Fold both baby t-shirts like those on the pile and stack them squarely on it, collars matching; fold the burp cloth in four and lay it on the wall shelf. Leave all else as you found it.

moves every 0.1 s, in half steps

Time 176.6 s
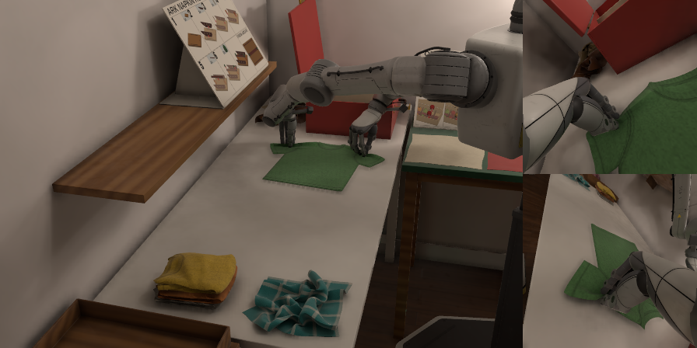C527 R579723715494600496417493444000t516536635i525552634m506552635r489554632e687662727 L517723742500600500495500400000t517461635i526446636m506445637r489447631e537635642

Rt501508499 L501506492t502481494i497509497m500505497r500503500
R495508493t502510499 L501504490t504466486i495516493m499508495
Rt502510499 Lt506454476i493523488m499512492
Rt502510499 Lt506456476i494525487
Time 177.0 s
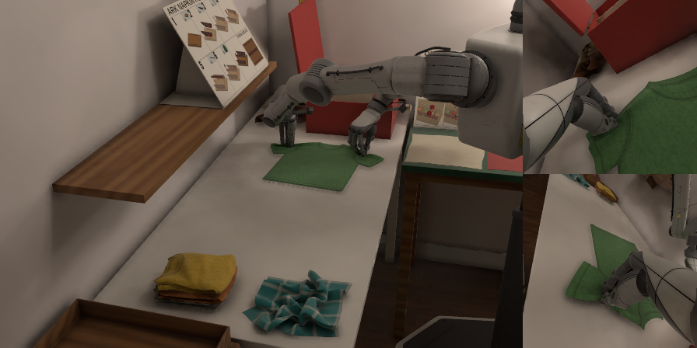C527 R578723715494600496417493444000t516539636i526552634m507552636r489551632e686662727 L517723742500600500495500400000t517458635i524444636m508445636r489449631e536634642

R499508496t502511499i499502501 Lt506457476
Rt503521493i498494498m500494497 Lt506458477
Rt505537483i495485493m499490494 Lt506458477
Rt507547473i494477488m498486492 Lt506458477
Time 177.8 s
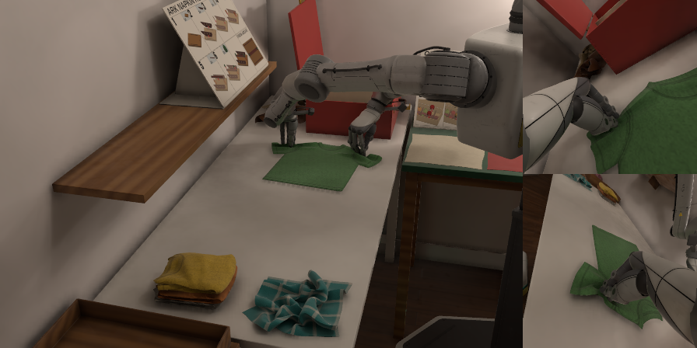C527 R578721714496600497419495442000t519553633i528554636m507547633r489551632e686662727 L517722741497600502494502400000t517457635i526445636m509445636r489449631e533631640

R506466489503492496500t504535479 L509464479509504509500t506458477
R508464487505492497500t504534479 L511460479509504509500t506458476
R508466487505490497500t504535479 L509464479509506507500t506458476
R504466486503492496500t504535479 L509466481507504507500t506458476
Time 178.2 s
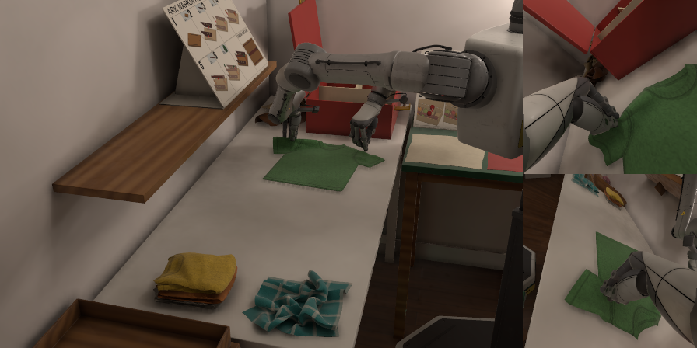C527 R579715712498600500423498437000t519553633i527555636m506546633r489551632e685658730 L519714737490599510490509401000t517457635i526445636m509445636r489449631e526621634

R504466486503492494500t504535479 L505468480507504505500t506458476
R504466484503492496500t499493502i497500500m500508503r500504500 L507466481505504505500t506458476
R505466482503492496500 L505466479505504505500t506458476
R505466482503492496500t499493501i498499499m500508503 L505466480506502503500t506458476
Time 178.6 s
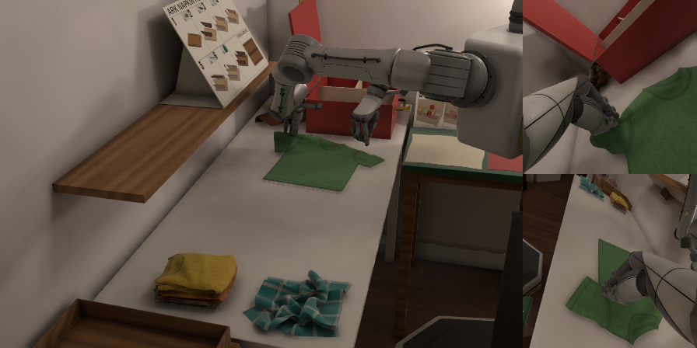C527 R580708709501600502426502432000t518550634i526558637m506549633r489554631e684654731 L520708733486598514487512402000t517457635i526445636m509445636r489449631e522614629

R504470484503494496500i499498499 L503470482t506458476
R504476486500496498500t499497500 L504476486502502500500t506458476
R503484490500498498500t501504498i498493498m500504502 L503484490t506458476
Rt500500499i499495498m500505502 L503490494t506458476
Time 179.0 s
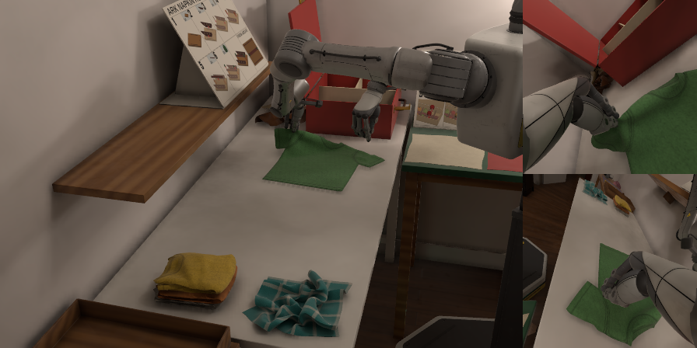C527 R581703707502600503428504431000t519550633i526558637m506549633r489555632e683651732 L520704731486598516486514402000t517457635i526445636m509445636r489449631e519610626

Rt500498500i499496499 Lt506458476
L500498498t506458476
Lt506458476
R502498498 Lt506458476
Ri499497499m500505503 Lt506458476
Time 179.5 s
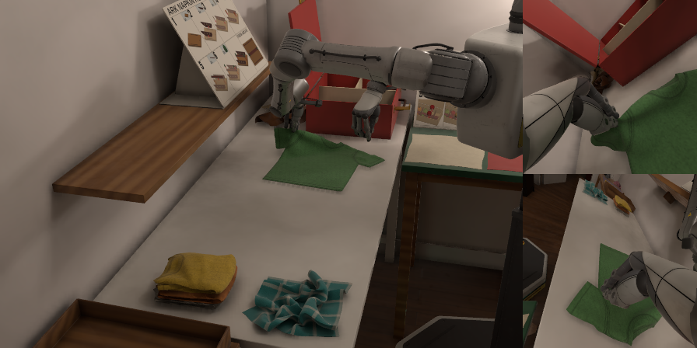C527 R581703707503600503428504431000t518549632i526558637m506549633r489555632e683651733 L520703731486598515486514402000t517457635i526445636m509445636r489449631e519609626

R504498499 L502498500t506458476
Rt500498500 L502498502t506458476
Lt506458476
Ri500498499 Lt506458476
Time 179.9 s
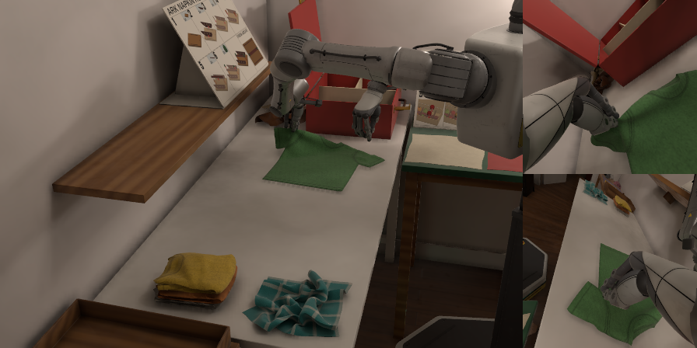C527 R581703707503600503428504431000t518548632i526557637m506550633r489555632e683651733 L520703732486598515486514402000t517457635i526445636m509445636r489449631e519610626

Rm499505502 Lt506458476
Lt506458476
R500502502500500502500t499492501i500504501m499511503r500507501 Lt506458476
R497506504498502502500t496478501i501518502m499520502r500516501 Lt506458476
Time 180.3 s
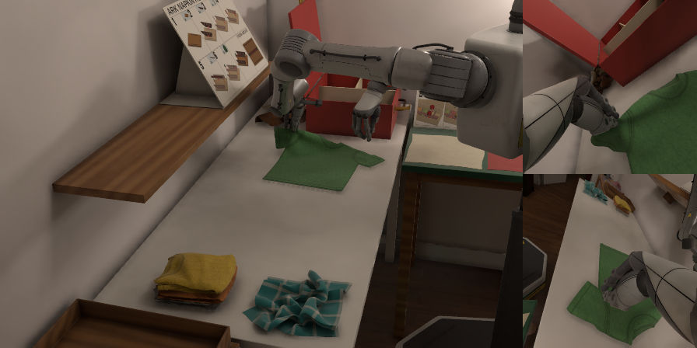C527 R581704707502600502428503431000t517543633i527560637m505559636r489559632e683651733 L520703732486598515486514402000t517457635i526445636m509445636r489449631e519610626

R497512508497504504500t495470501i500527501m501528501r500527501 Lt506458476
R496518512497506504500t496475500i499523499m501519499r500519499 Lt506458476
R496522514497508504500t498487500m502513499 Lt506458476
R496520512497508504500m501505499r500506499 Lt506458476
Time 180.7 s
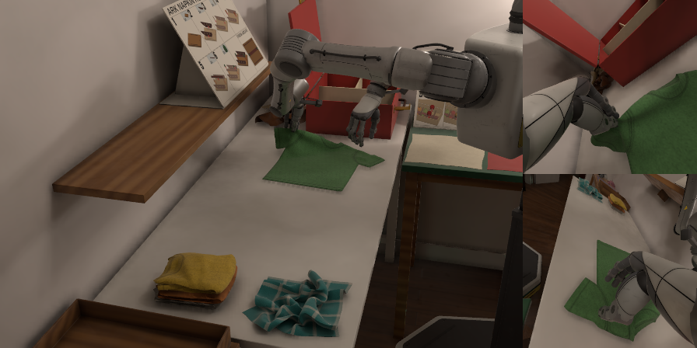C527 R580708709500600500425500434053t513516633i526585637m506584636r489581631e684654732 L520703732486598515486514402000t517457635i526445636m509445636r489449631e519610626

R497520510497506504500i499501499 Lt506458476
R495522507t500501500 Lt506458476
R495522505500504502500 Lt506458476
R495522507500504502500i500499500 Lt506458476
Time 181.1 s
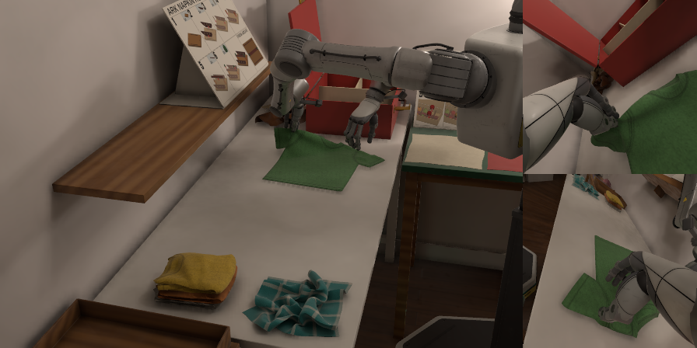C527 R578713711498600498423498436053t513516633i525586636m506585635r489585631e684656730 L520703732486598515486514402000t517457635i526445636m509445636r489449631e519610626

R497522508500504502500t500501501 Lt506458476
R497522506 Lt506458477
R497524504500502502500t500501500i499500500 Lt506458477
R500524500 Lt506458476
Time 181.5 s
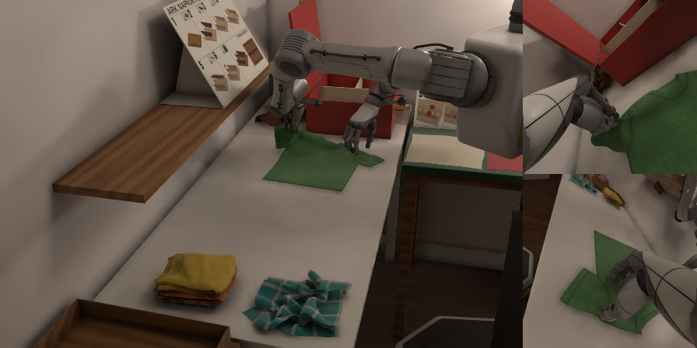C527 R577718713497600498422496438052t513517634i525585636m506585635r489585631e684659729 L520703732486598515486514402000t517457635i526445636m509445636r489449631e519610626

R500524500 Lt506458476
R500524498 Lt506458476
R500520498 Lt506458476
R502514498 Lt506458476
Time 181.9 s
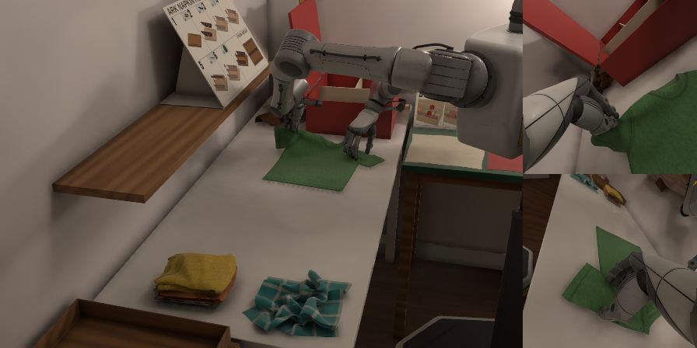C527 R577723713497600498422496438052t513517634i524585636m506585635r489585631e683662727 L520703732486598515486514402000t517457635i526445636m509445636r489449631e519610626

Lt506458476
R502502498 Lt506458476
L502498498t506458476
Lt506458476
Lt506458476
Rt500499501 Lt506458476
Rt500500501i500499500m500499500r500499500 Lt506458476
Rt501503501i500495500m500496500r500496500 Lt506458476
Rt501505500i500494500m500495500r500495500 Lt506458476
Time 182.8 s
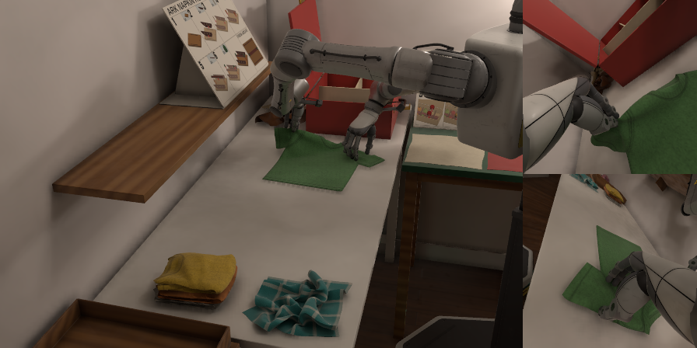C527 R577723713497600498422497438050t513518634i524583636m506584635r489584631e683662727 L520703732486598515486514402000t517457635i526445636m509445636r489449631e519610626

Ri500494500m500495500r500495500 Lt506458476
Rt501505500i500494500m500495500r500495500 Lt506458476
Rt501505500i500494500m500495500r500495500 Lt506458476
Rt501505500i500494500m500495500r500495500 Lt506458476
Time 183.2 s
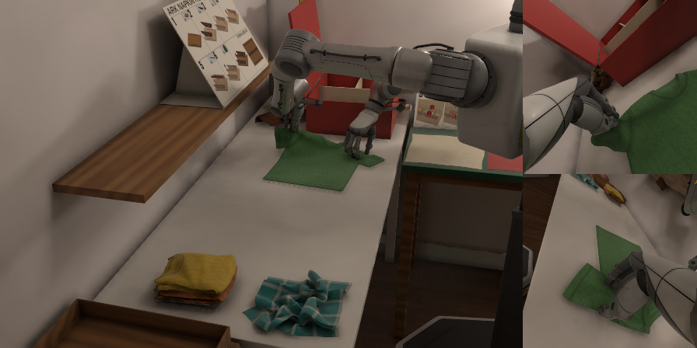C527 R577723713497600498422497438040t514521634i524576636m506577635r489577631e683662727 L520703732486598515486514402000t517457635i526445636m509445636r489449631e520610626

Rt501506500i500493500m500495500r500495500 Lt506458476
Rt501506500i500493500m500495500r500495500 Lt506458476
Rt501506500i500493500m500495500r500495500 Lt506458476
Rt501507500i500493500m500495500r500495500 Lt506458476
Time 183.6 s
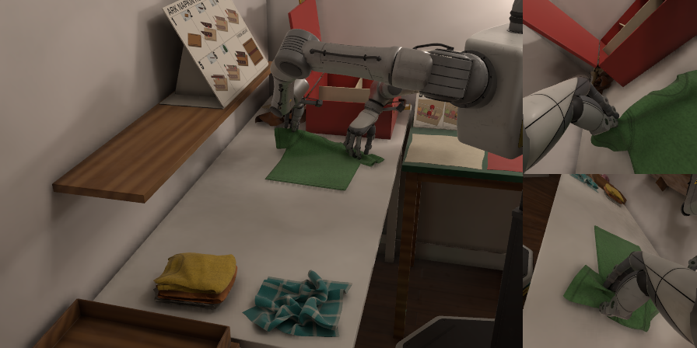C527 R577723713497600498422497438028t514525635i525568636m506571635r489571631e683662727 L520703732486598515486514402000t517457635i526445636m509445636r489449631e520610626

Rt501507499i500493499m500495500r500495500 Lt506458476
Rt501507499i500492499m500495500r500495500 Lt506458476
Rt501506500i500493500m500495500r500494500 Lt506458476
Ri500494500m500495500r500494500 Lt506458476
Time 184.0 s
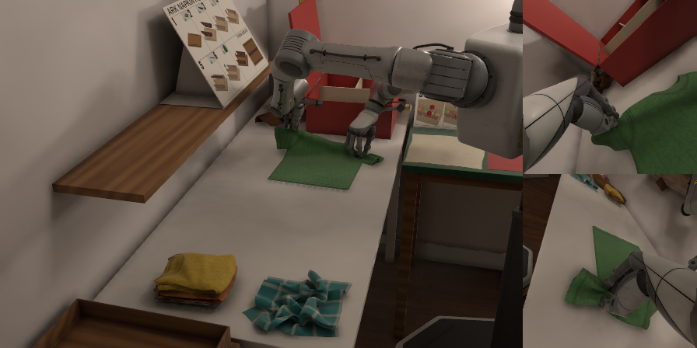C527 R577723713497600498422497438014t516532634i525559636m506564635r489564632e683662727 L520703732486598515486514402000t517457635i526445636m509445636r489449631e519610626

Rt501504500i500493499m500495500r500494500 Lt506458476
Rt501506500i500493498m500495500r500494500 Lt506458476
Rt501506500m500495500r500494500 Lt506458476
Rt501506500m500495500r500494500 Lt506458476
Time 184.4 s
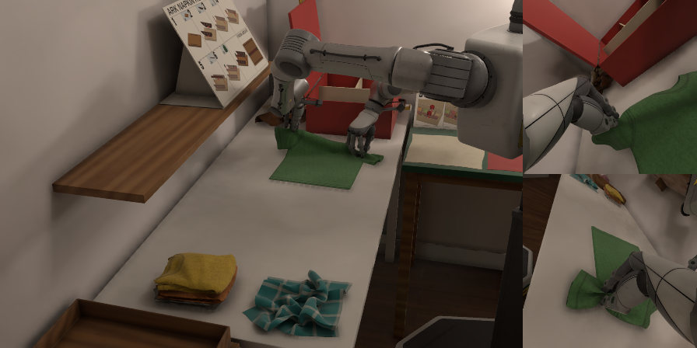C527 R577723713497600498422497438004t516536635i525553635m506558636r489557632e683662727 L520703732486598515486514402000t517457635i526445636m509445636r489449631e519610626

Rt501503500m500495500r500495499 Lt506458476
Rm500494499 Lt506458476
Rt502515496i498496499m500497498 Lt506458476
Rt504531488i496487494m500493495r500499500 Lt506458476
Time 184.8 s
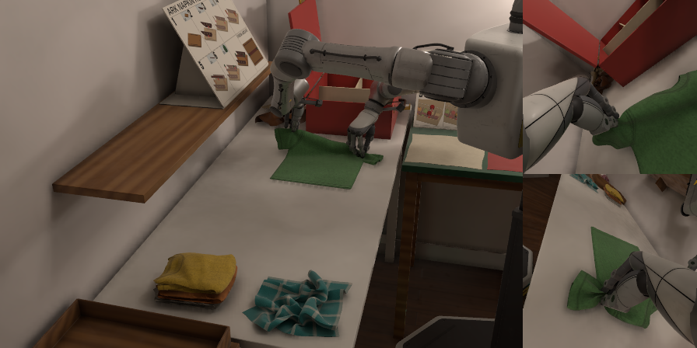C527 R577723713497600498422497438001t516536635i525553635m506555636r489552631e683662727 L520703732486598515486514402000t517457635i526445636m509445636r489449631e519610626

Rt506543478i494479489m499489493 Lt506458476
Rt506544477i494477488m499487493 Lt506458476
Rt506543477 Lt506458476
Rt506543477 Lt506458476
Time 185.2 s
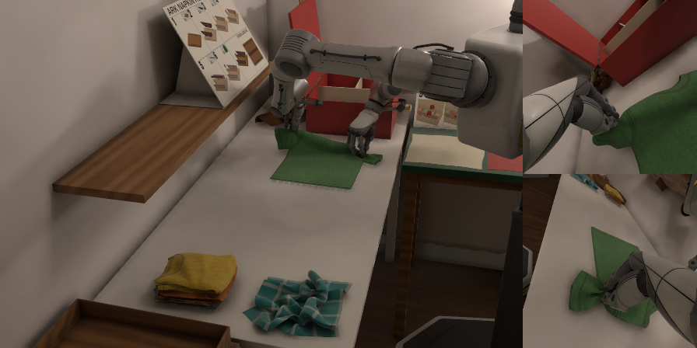C527 R577723713497600498422496438000t517539635i525553635m505555635r489552631e683662727 L520703732486598515486514402000t517457635i526445636m509445636r489449631e520610626

Rt506543477 Lt506458476
Rt506543477 Lt506458476
Rt506543477 Lt506458476
Rt506543477 Lt506458476
Rt506543477 Lt506458476
Rt506543477m500487493 Lt506458476
Rt506543477 Lt506458476
Rt506543477 Lt506458476
R503498496t506543477 Lt506458476
R501492496t506543477 L500496498t506458476
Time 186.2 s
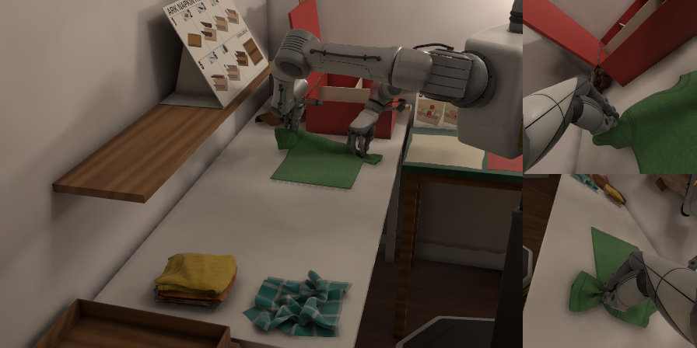C527 R577722713497600498422496438000t517540635i525554636m506555635r489552631e683662727 L520703732486598515486514402000t517457635i526445636m509445636r489449631e519610626

R499482494502498498500t506543477 L501494496t506458476
R497470490502494498500t506543477 L501492494t506458476
R498462488502494498500t506543477 L501490492t506458476
R498462486503494496500t506543477i493476487 L501488490t506458476
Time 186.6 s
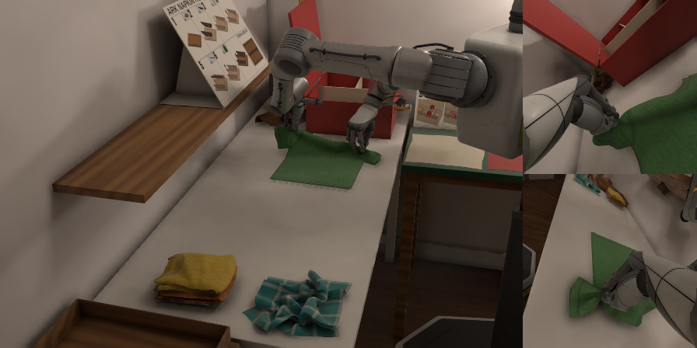C527 R577717711498600499424498435000t517540635i525554636m506555635r489552631e682659728 L520702731486598516486514402000t517457635i526445636m509445636r489449631e519608626

R498464484503494496500t506543477 L501488490502500500500t506458476
R498464484500494498500t506542477 L502486488t506458477
R498464484500494498500t506542477 L502486488502500500500t506458477
R499464482503494496500t506542477 L502482488502502500500t506458476
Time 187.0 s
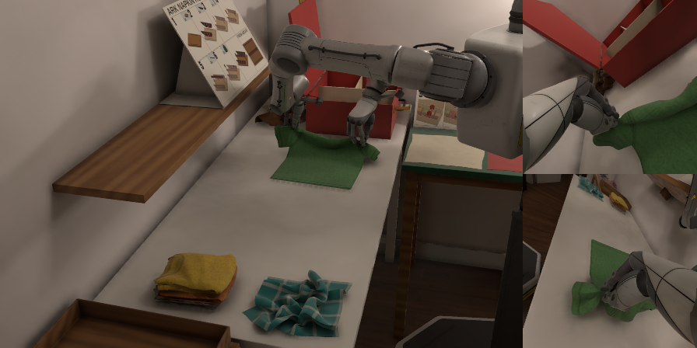C527 R576710708500600501427501432000t517541634i526554636m506555635r489552631e680656730 L520700729486598517486515402000t517457635i526445636m509445636r489449631e518606624

R501464480503492496500t506542477 L500480488502502500500t506458476
R501466480503494496500t506542477 L500478486504502501500t506458476
R501466480503494496500t506542477 L502478484504502501500t506458476
R499466476502494498500t506542477e483476508 L500478484504502501500t506458476
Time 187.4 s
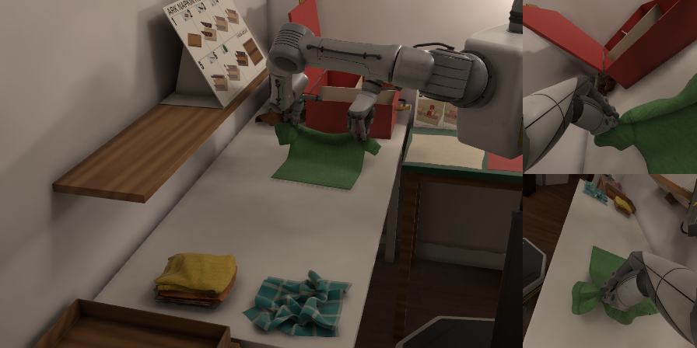C527 R576703704503600503430504429000t517541634i526554636m506555635r489552631e678652731 L520695726486597519485517403000t517457635i526445636m509445636r489449631e516604620

R501472478502494498500t506542477e485480506 L500478486504502501500t506458476
R502478484t506542477 L500482488504502501500t506458476
R503486490500496498500t506542477 L501488492t506458476
R503492494t506542477 L503494494t506458476
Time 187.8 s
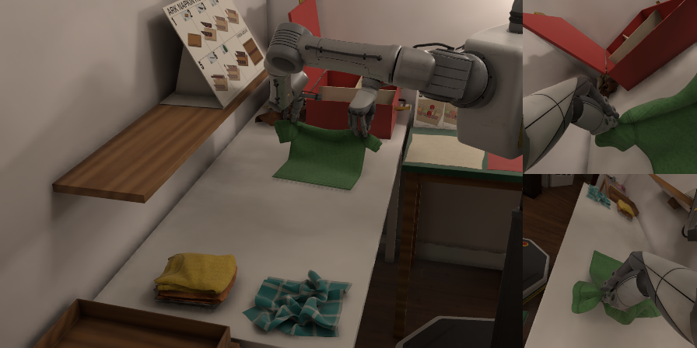C527 R576699701504600504432505427000t517541634i526554636m506555635r489552631e676649732 L519693725486597522484519403000t517457635i526445636m509445636r489449631e514603616

Rt506542477 Lt506458476
Rt506542477 L502498498t506458476
Rt506542477 Lt506458476
Rt506542477 Lt506458476
Rt506542477 Lt506458476
Rt506542477 Lt506458476
R500496498t506542477 L502496498t506458476
R499486492502498500500t506542477 L501486490t506458476
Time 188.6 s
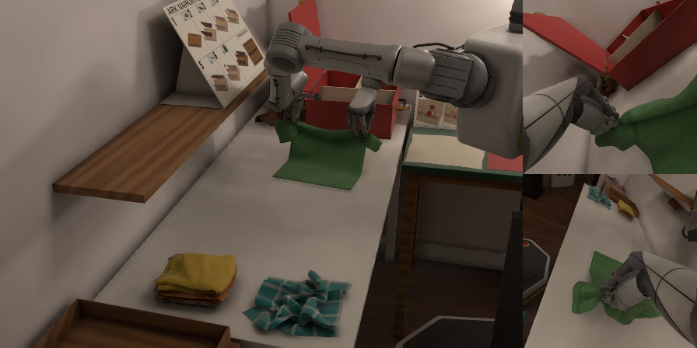C527 R576699701504600504432505426000t517541634i526554636m506555635r489552631e676648732 L520693724486597521484519403000t517457635i526445636m509445636r489449631e514602616

R499474482502496498500t506542477 L499474480502500500500t506458476
R498458469505492497500t506542477 L497456467506500499500t506458476
R496446459505490497500t506542477 L494444457506500499500t506458476
R493438452505490497500t506542477 L491438450506500499500t506458476
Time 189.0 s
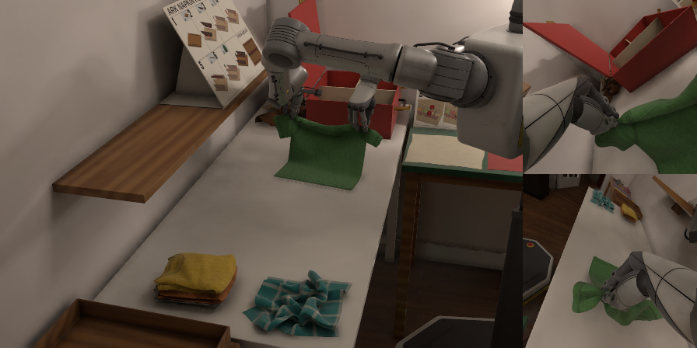C527 R575691696505600507436508423000t517541634i526554636m506555635r489552631e672644733 L519685719486596524484522404000t517457635i526445636m509445636r489449631e511597608

R493440452505490495500t506542477 L491440448506500499500t506458476
R493442452505490495500t506542477 L491444448506502499500t506458476
R491444450505490497500t506542477 L491444448504502499500t506458477
R491448450505490497500t506542477 L490446444504500499500t506458477
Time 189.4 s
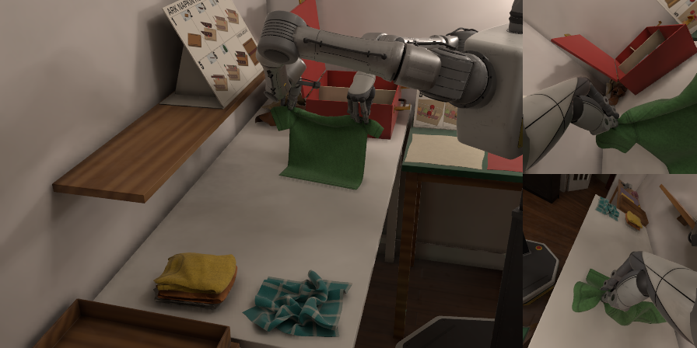C527 R574681688507599510441512420000t517541634i526554636m506555635r489552631e663637733 L517675710487595528483526405000t517457635i526445636m509445636r489449631e509590594

R491448448505490497500t506542477 L490446444504500499500t506458476
R492450446505490497500t506542477 L488450442504500499500t506458476
R490452444505492497500t506542477 L488452442t506458476
R488456446505492497500t506542477 L487452439502500498500t506458476
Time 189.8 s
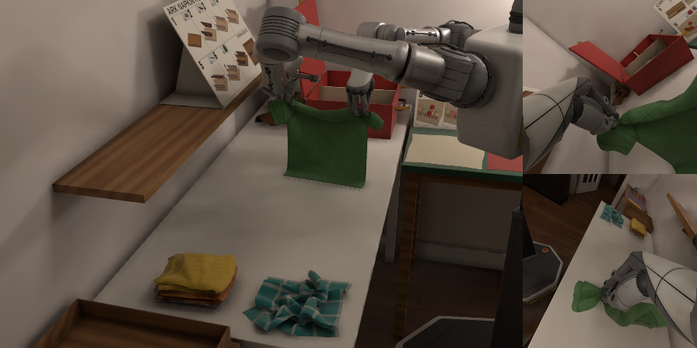C527 R571669676509599515448517416000t517541634i526554636m506554635r489552631e653630731 L514663696487594532484530406000t517457635i526445636m509445636r489449631e508585579

R488458444503492496500t506542477 L485454439504500499500t506458476
R486460443503492496500t506542477 L483458439t506458476
R484462443504492499500t506542477 L483460437502500500500t506458476
R484464441504492499500t506542477 L483462437504500501500t506458476
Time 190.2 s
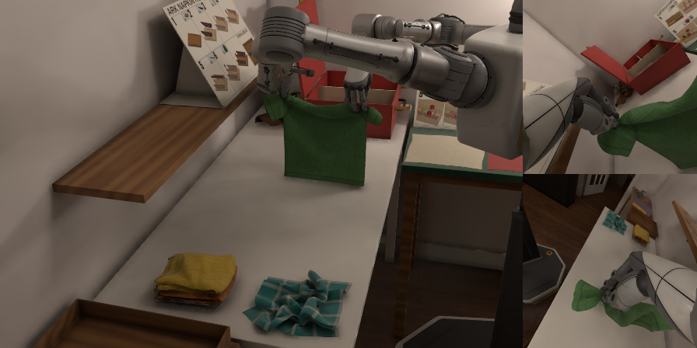C527 R567661664510598518453521414000t517541634i526554636m506554635r489552631e643623726 L510654684488593534484532407000t517457635i526445636m509445636r489449631e509582563

R486466441504492499500t506542477 L483466435504500501500t506458476
R487472450504494499500t506542477 L486474445t506458476
R491480464504496499500t506542477 L490480460t506458476
R497490481t506542477 L497488479500500500500t506458476
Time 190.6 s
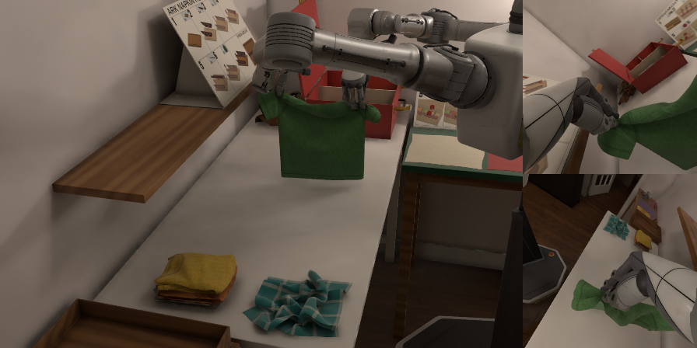C527 R564656654511597522458524413000t517541634i526554636m506554635r489552631e633618720 L506649672487592536484534407000t517457635i526445636m509445636r489449631e512582550

Rt506542477 Lt506458476
Rt506542477 Lt506458476
Rt506542477 Lt506458476
Rt506542477 Lt506458476
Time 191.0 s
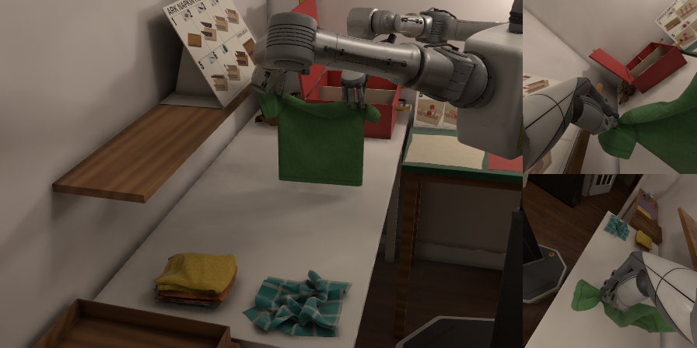C527 R564656653511597522458524413000t517541634i526554636m506554635r489552631e633618720 L506649672487592536484534407000t517457635i526445636m509445636r489449631e512582549

Rt506542477 Lt506458476
Rt506542477 Lt506458476
Rt506542477 L504496499t506458476
Rt506542477 Lt506458476
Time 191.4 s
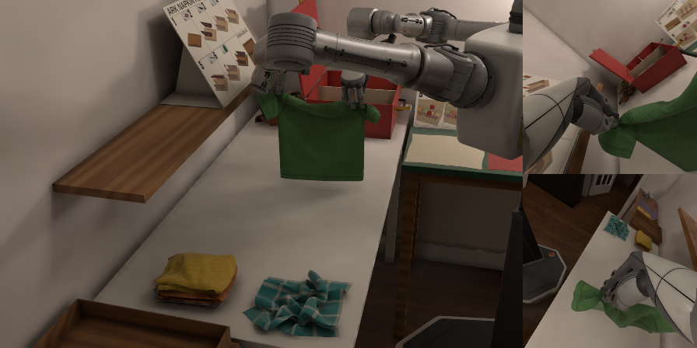C527 R564656653510597522458524413000t517541634i526554636m506554635r489552631e633618720 L506648671487592536484534407000t517457635i526445636m509445636r489449631e512582549

Rt506542477 Lt506458476
Rt506542477 Lt506458476
Rt506542477 Lt506458476
R504498501t506542477 L504496501t506458476
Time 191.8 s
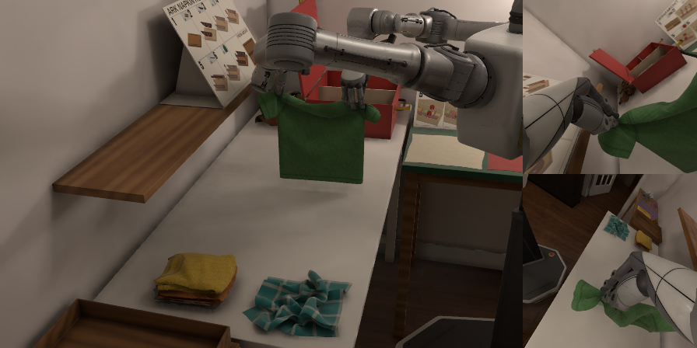C527 R564656653510597522458524413000t517541634i526554636m506554635r489552631e633618720 L506648671487592536484534407000t517457635i526445636m509445636r489449631e512581549

R506498503t506542477 L506496503t506458476
R505498505t506542477 L507498507t506458476 B500500502
R507498507500502500500t506542477 L510498512500502502500t506458476 B499501504
R509498509t506542477 L510498516t506458476 B499502506
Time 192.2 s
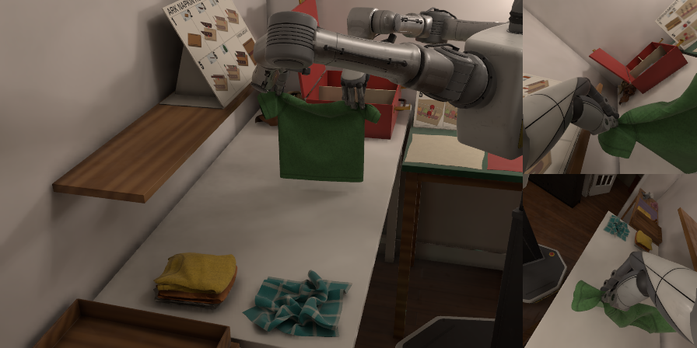C527 R564656654511597522458524413000t517541634i526554636m506554635r489552631e633618720 L506648672487592536484534407000t517457635i526445636m509445636r489449631e512581549

R510498512500502500500t506542477 L514496518500504500500t506458476 B498502507
R512498516500504500500t506542477 L515496522t506458476 B498502509
R513498520500504500500t506542477 L516498527502504500500t506458476 B498502510
R517498523500504500500t506542477 L519496533502506500500t506458476 B498503511
